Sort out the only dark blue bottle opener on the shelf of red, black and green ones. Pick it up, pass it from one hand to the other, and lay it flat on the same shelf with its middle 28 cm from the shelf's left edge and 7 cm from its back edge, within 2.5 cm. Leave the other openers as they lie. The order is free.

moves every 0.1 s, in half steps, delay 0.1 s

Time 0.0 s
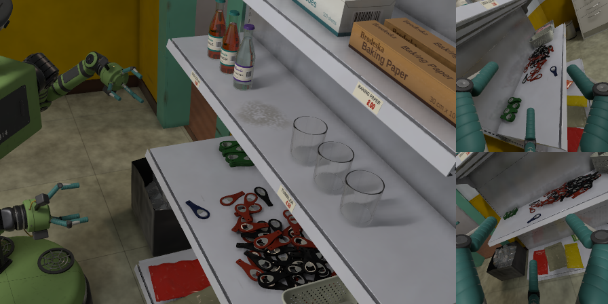C535 R427756534589507545546493411102e328795537 L444737658569507428427510432102e349775697

hold
R500504500 L500504500
R500518500e500518500 L500518500e500518500
R500536500e500536500 L500536500e500536500
R500554500e498550502 L500554500e498552498
R500562500e496554504 L500562500e496556494
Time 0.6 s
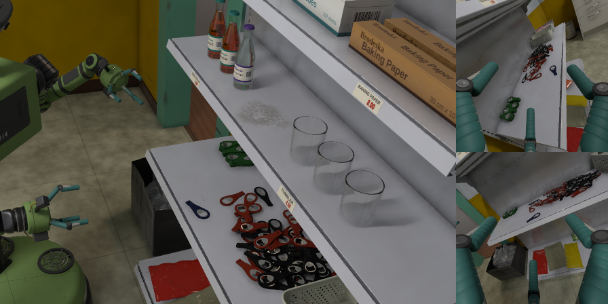C535 R427759534589507545546493411102e328797537 L444740658569507428427510432102e348777697

R500560500e496554504 L500562500e496556496
R500558500e498554502 L500558500e498556498
R500554500e500554500 L500554500e500554500
R500550500e502554498 L500548500e502552504
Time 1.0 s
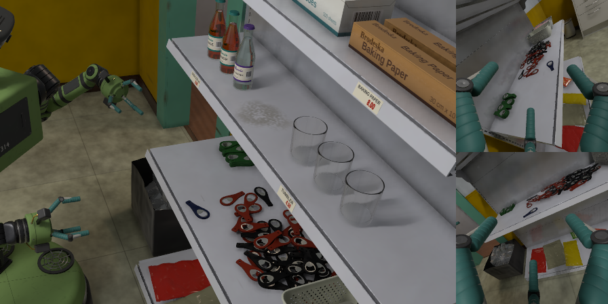C535 R427769534589507545546493411102e328806538 L444750658569507428427510432102e348786696

R500538500e506550494 L500536500e505546508
L500520500
hold
hold
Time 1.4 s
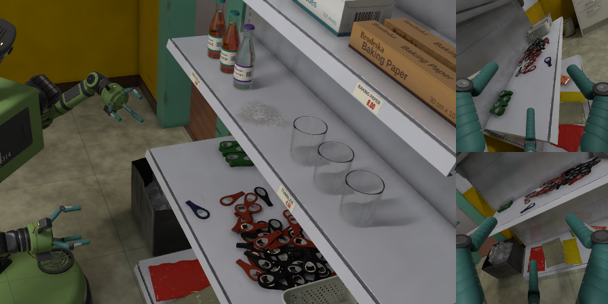C535 R427776534589507545546493411102e328815537 L444757658569507428427510432102e349795698

hold
R524502502500502502500
R552500503502504506494
R590500506501508508500
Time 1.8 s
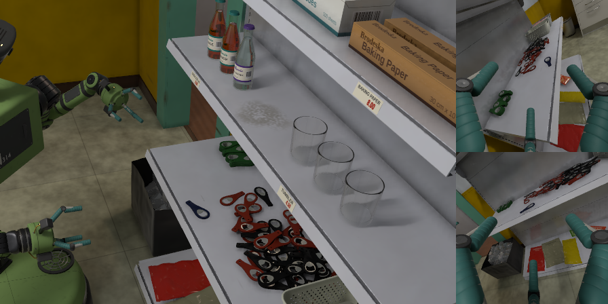C535 R429776534589507545545493411102e329815537 L444757658569507428427510432102e349794697

R614500509503510512487
R627500514503512514500e614486503
R633498519503512516492e619478514
R635498525503514516500e619472522
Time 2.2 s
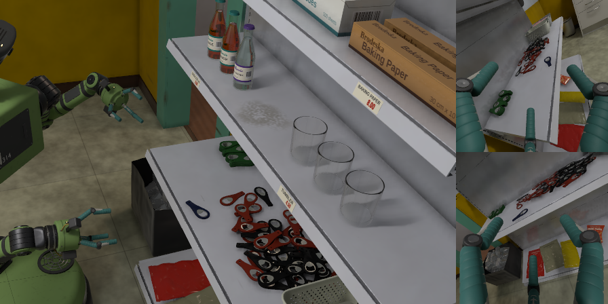C535 R448776536591513540541498409086e344813536 L444757658569507428427510432102e349795697

R632500529503514518493e614464527
R630502536503516520500
R627502544503518520493
R625502556505520522500e596448536
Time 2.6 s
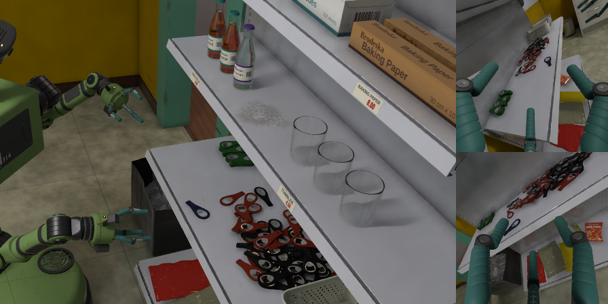C535 R470776541592522534534504406071e363808539 L444757658569507428428510432102e349795697

R618504566504522524492e589444520
R607506579504522528500e582438509
R594506590504524528493e580430479
R576506595504524528500e574416443
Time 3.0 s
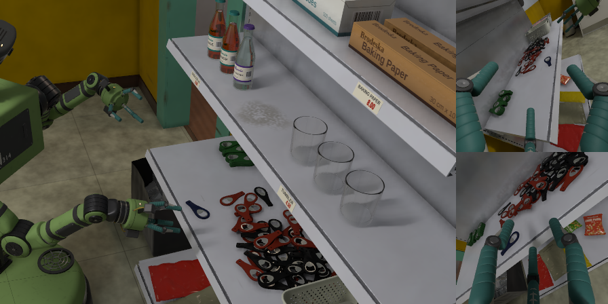C535 R490777552591535524521510403056e379799543 L444757658569507428428510432102e349795697

R556512592504524526500e571406430
R540518591504522526493e569398452
R530524600506524528500e568398498
R520520597506522526500e563404524
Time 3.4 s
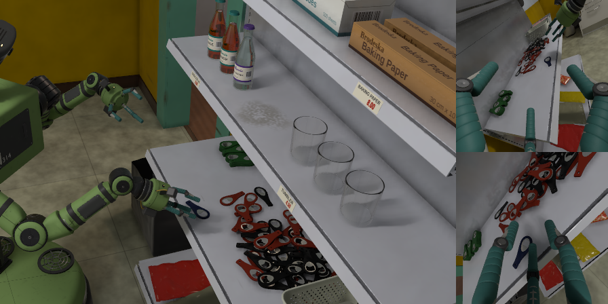C535 R500779569587548513507515401045e391784535 L444757657569507428427510432102e349794697

R510514569503516518500e545420513
Re529434486
R500502506e518440465
Re513440459
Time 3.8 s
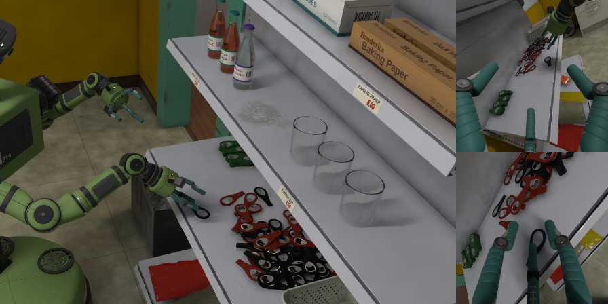C535 R502781580583556506496517401045e400770537 L444757658569507428427510432102e349795697

Re512436463
Re510434467
Re510430473
Re509432481
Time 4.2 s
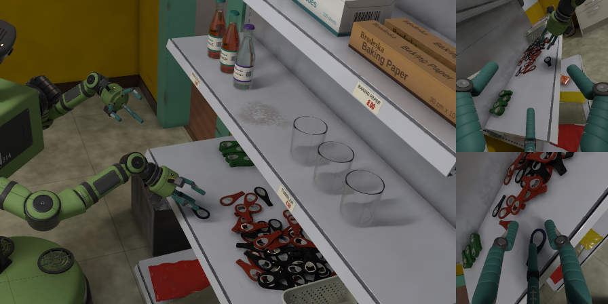C535 R502781580583556506496517401045e402759531 L444757658569507428427510432102e349795697

Re507428484
R499506518502504506496e513432515
R502518558503512516500e520448569
R504530592504518524500
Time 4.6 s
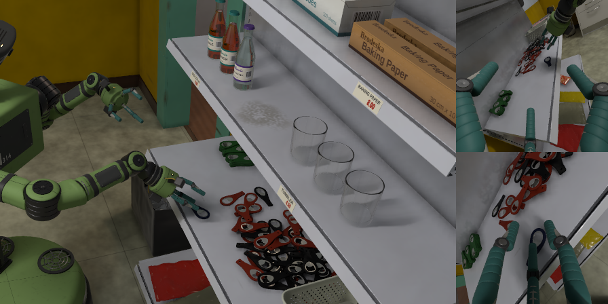C535 R502782582581558505494518402041e405745531 L444757657569507428427510432102e349795698

R505542605504522528500
R504548586504518524500
R506546557
R506538526502506506500
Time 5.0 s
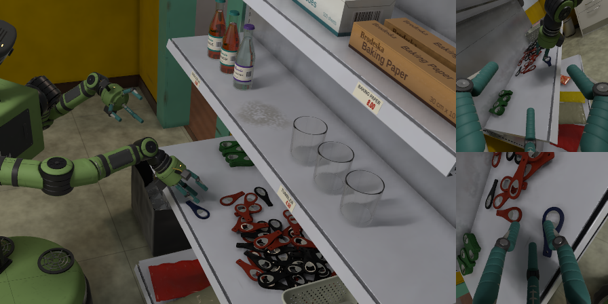C535 R503789597572569499481518404041e407746554 L444757658569507428427510432102e349795698

R505522510
hold
hold
hold
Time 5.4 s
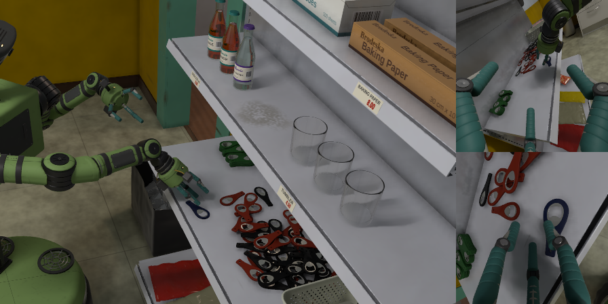C535 R504792599572569498479519404041e407747558 L444757658569507428427510432102e349795698

hold
R500502500
R500506502
R500510502500498500500
R500510504
R500512502
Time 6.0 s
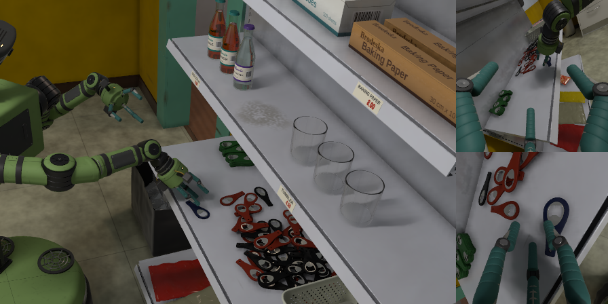C535 R504793599572569499480519404041e407748558 L444757658569507428427510432102e349795698

R500512500
R500512500
R500510500
R500508500
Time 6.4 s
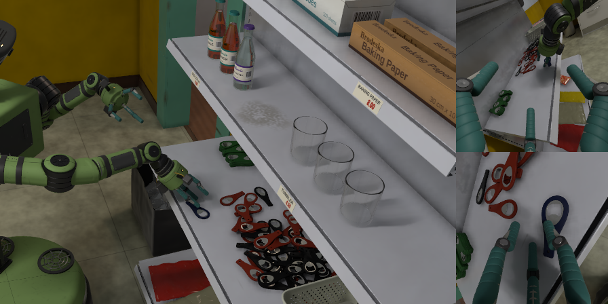C535 R504795599572569499480518404041e406749559 L444757658569507428427510432102e349795698

R500506500
R500506500
R500508500
R500510500
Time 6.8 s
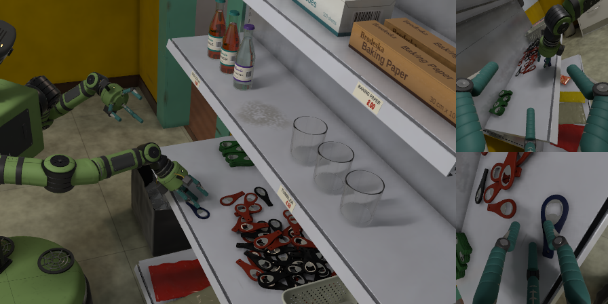C535 R504796599572569499480519404041e406749559 L444757658569507428427510432102e349795698

R502500500
R502500498
hold
hold
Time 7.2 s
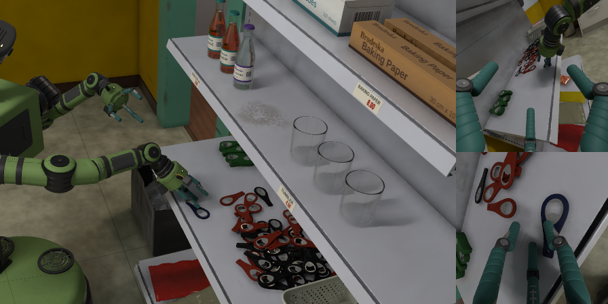C535 R504796599572569499481519404041e406749559 L444757658569507428427510432102e349795698

hold
hold
R483500483499504508500
R468500468497510516500
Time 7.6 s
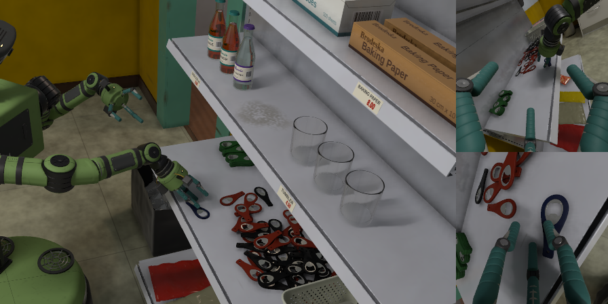C535 R504796599572569499480519404041e406749559 L444757658569507428427510432102e349795698

R459502449496516526500
R460502443496516530500
R469502450496514528500
R480502461497510522500
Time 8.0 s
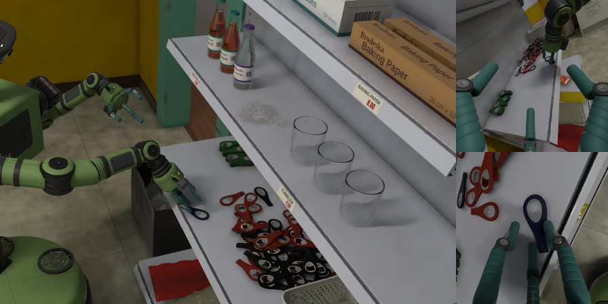C535 R497796592561579492470514405041e407747554 L444757658569507428427510432102e349795698

R489500479
R495500490
hold
hold
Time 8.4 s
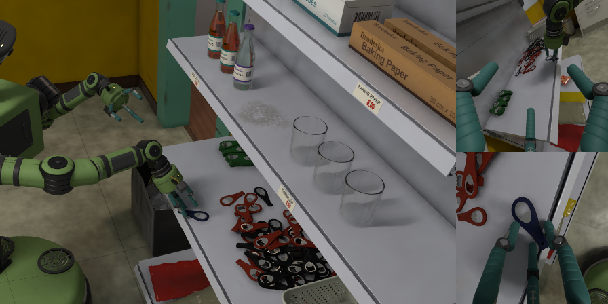C535 R495796588555583489466510406041e407746553 L444757658569507428427510432102e349795698

hold
R498500506500502500500
R493500510500504500500
R491500513500506500500
R489500513502508500500
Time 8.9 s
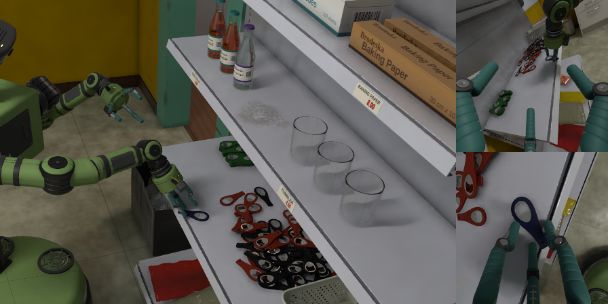C535 R495796588555583489465510407041e407746553 L444757658569507428427510432102e349795698

R493502510508516501500
R496502502514524499500
R498504498518528497500
R498504496520530495500
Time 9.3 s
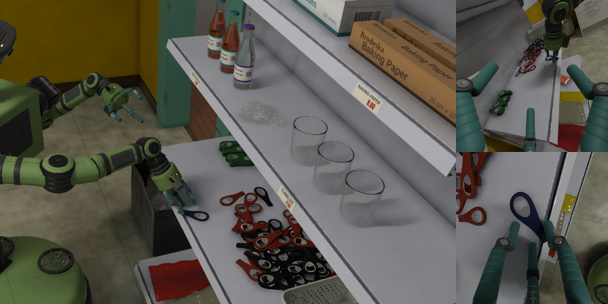C535 R494796590554583487458514410041e407746555 L444757658569507428427510432102e349795698

R500504494520532495500
R500504494520530495500
R498504496514522497500
R496506500508512499491
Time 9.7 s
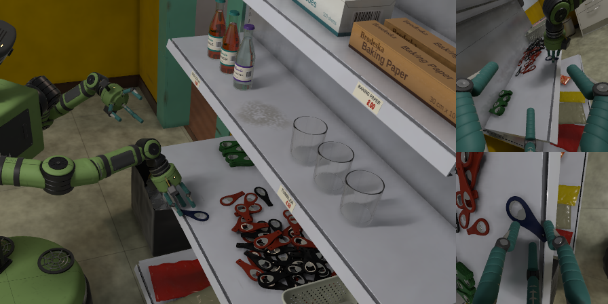C535 R494797589554583487443525421041e407747554 L444757658569507428427510432102e349795698

R494506502
hold
hold
hold
